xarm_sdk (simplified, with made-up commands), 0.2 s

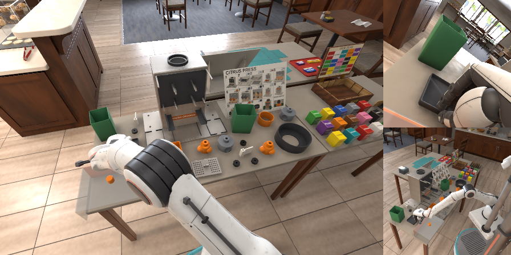R 392 709 28, 14 6 -99, 87 47 16, 0, tips 21 57 177, 34 73 179, 9 76 178, -14 58 85, -30 58 76. Base. Camera 15 187 826, 63 23 -74, 34 -94 0
arm.set_servo_cartesian([391.7, 709.4, 27.8, 171.0, 0.6, 118.1])
arm.set_gripper_position(0)
arm.move_thumb(20.9, 56.6, 176.6)
arm.move_index(34.4, 73.3, 178.8)
arm.move_middle(9.3, 76.4, 177.7)
arm.move_ring(-13.6, 57.6, 84.6)
arm.move_little(-30.3, 57.9, 76.3)
base.move(0.0, 0.0, 0.0)

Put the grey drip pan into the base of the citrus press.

arm.set_servo_cartesian([388.5, 707.9, 61.7, 169.5, 1.4, 118.4])
arm.move_thumb(24.2, 84.9, 164.8)
arm.move_index(30.1, 58.3, 172.2)
arm.move_middle(8.1, 63.8, 170.8)
arm.move_ring(-14.6, 58.4, 81.3)
arm.move_little(-29.9, 58.4, 74.7)
